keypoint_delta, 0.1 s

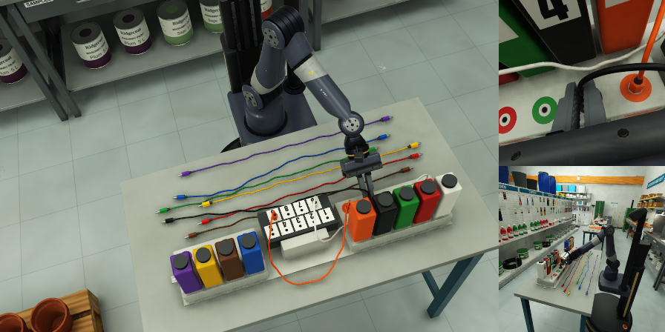R 226 1347 752, 20 68 -71, -96 0 -28, 8. Base. Camera 1443, -8 83 54, 100 10 0

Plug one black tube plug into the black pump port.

R500509498489509506504509511 B500500500
